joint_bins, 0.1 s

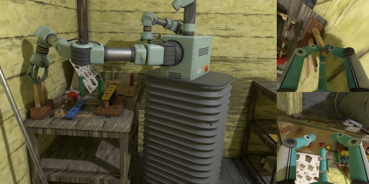R joints 115 49 -91 111 -112 126 97, 428 -240 1061, 0 0 -100, -23 97 0, 42, tips 0 -29 146, 26 15 146, -25 15 147. L joints 90 54 -76 65 -144 110 68, 615 516 964, 24 17 -95, -9 98 15, 11, tips 0 14 146, 10 -6 146, -12 -8 146. Torso joints 300. Base. Camera -449 1154 1253, 54 -80 -29, -82 -56 3

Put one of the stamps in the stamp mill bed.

128 128 128 128 128 128 128 76 128 128 128 128 128 128 128 128 128 128 128 128 128 128 128 128 0 128 128 128 128 128 128 128 128 128 128 128 128 128
